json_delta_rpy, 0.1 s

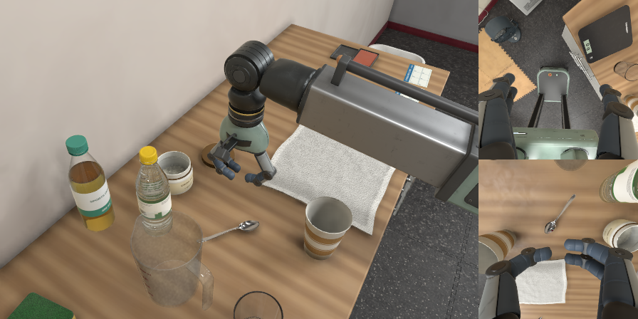R 446 -632 147, 0 0 -100, 65 -76 0, 17, tips 0 -18 129, 12 16 130, -12 16 130. L 541 -53 325, 0 0 -100, 0 -100 0, 126, tips 0 75 145, 12 -74 147, -12 -74 147. Camera 669 -140 712, -29 -66 -69, -93 36 5

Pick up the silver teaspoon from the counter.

{"right": {"position": {"x": 6.3, "y": 1.3, "z": -4.7}, "rotation": {"roll": 0.1, "pitch": 0.1, "yaw": -3.7}, "grip": 0.14}}
